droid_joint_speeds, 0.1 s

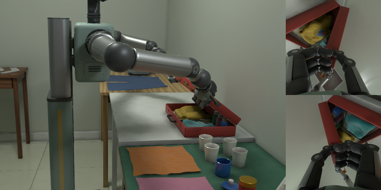R joints 110 90 -120 112 -27 26 -72, 545 -318 978, 50 70 -50, -75 6 -66, 0, tips 0 0 145, 23 11 108, 0 11 108, -23 11 108. L joints 87 69 -97 117 -24 9 -62, 568 135 977, 41 -76 -51, 75 -4 66, 0, tips 0 0 145, 23 -11 108, 0 -12 108, -23 -11 108. Torso joints 679. Base. Camera -29 -1598 1312, 20 95 -24, 98 -20 3

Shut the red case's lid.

[-0.08, 0.04, 0.00, 0.08, -0.12, -0.09, -0.05, 1.00, 0.000, 0.000, 0.000, 0.000, 0.000, 0.000, 0.000, 0.000, 0.000, 0.000, 0.000, 0.000, -0.13, 0.05, -0.04, 0.05, 0.09, 0.00, 0.01, 1.00, 0.000, 0.000, 0.000, 0.000, 0.000, 0.000, 0.000, 0.000, 0.000, 0.000, 0.000, 0.000, 0.001, 0.000, 0.000, 0.00]
